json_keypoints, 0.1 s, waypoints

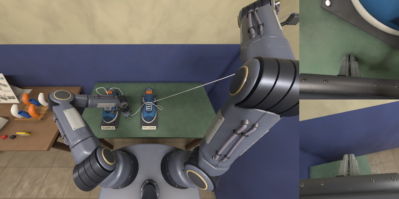R 438 -480 532, -9 -63 -77, -99 14 0, 3. L 437 188 14, -1 0 -100, 93 38 0, 3. Base. Head 0 54. Camera 47 0 802, 59 0 -81, 0 -100 0
{"right": {"points": [449.0, -404.3, 624.5, 449.6, -482.0, 532.4, 427.1, -478.9, 532.4]}, "left": {"points": [437.5, 188.1, 133.7, 447.4, 192.5, 13.6, 426.4, 184.0, 13.7]}, "base": [0.0, 0.0, 0.000], "head": [0.000, 0.942]}

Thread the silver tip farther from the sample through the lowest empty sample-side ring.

{"right": {"points": [448.7, -404.7, 624.6, 448.0, -482.2, 532.4, 428.2, -479.4, 532.4]}, "left": {"points": [437.1, 188.6, 134.1, 455.6, 196.2, 14.1, 418.9, 181.3, 14.1]}, "base": [-0.3, 0.0, 0.000], "head": [-0.006, 0.942]}
